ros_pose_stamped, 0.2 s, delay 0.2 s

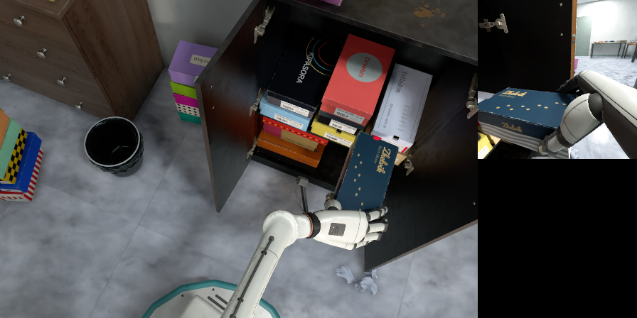R 631 -84 744, 68 -6 -73, 19 -95 25, 123, tips 21 -7 177, 30 141 179, 5 134 179, -18 134 172, -39 137 151. Base. Camera 168 2 1871, 32 22 -92, 58 -82 0
pose: {position: {x: 0.6311, y: -0.0843, z: 0.7436}, orientation: {x: 0.921, y: 0.136, z: 0.355, w: 0.083}}
gripper: {position: 0.1233}
thumb: {thumb_x: 0.0212, thumb_y: -0.0072, thumb_z: 0.1770}
index: {index_x: 0.0298, index_y: 0.1413, index_z: 0.1791}
middle: {middle_x: 0.0054, middle_y: 0.1336, middle_z: 0.1794}
ring: {ring_x: -0.0177, ring_y: 0.1343, ring_z: 0.1724}
little: {little_x: -0.0392, little_y: 0.1371, little_z: 0.1508}
base: {forward: 0.0000, left: 0.0000, turn_left: 0.000}

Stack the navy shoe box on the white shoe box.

pose: {position: {x: 0.6509, y: -0.1293, z: 0.7734}, orientation: {x: 0.911, y: 0.167, z: 0.368, w: 0.078}}
gripper: {position: 0.1088}
thumb: {thumb_x: 0.0227, thumb_y: 0.0219, thumb_z: 0.1800}
index: {index_x: 0.0273, index_y: 0.1227, index_z: 0.1830}
middle: {middle_x: 0.0071, middle_y: 0.1186, middle_z: 0.1789}
ring: {ring_x: -0.0177, ring_y: 0.1358, ring_z: 0.1724}
little: {little_x: -0.0392, little_y: 0.1373, little_z: 0.1507}
base: {forward: -0.0002, left: 0.0002, turn_left: 0.000}
